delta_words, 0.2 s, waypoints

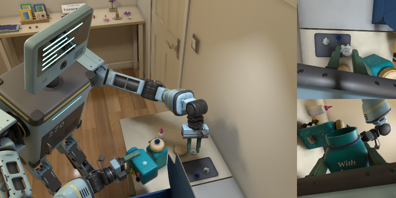R -45 977 714, 83 1 56, 1 -100 0, 80. L 211 964 760, 0 95 -32, -100 -2 -5, 28. Base. Camera 1139, 0 65 76, 100 -1 0

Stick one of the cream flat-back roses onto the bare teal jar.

R up 1 tipaway 0 close 10 L left 15 up 50 near 8 tipaway 1 ccw 4 tipleft 1 close 2 B500500500
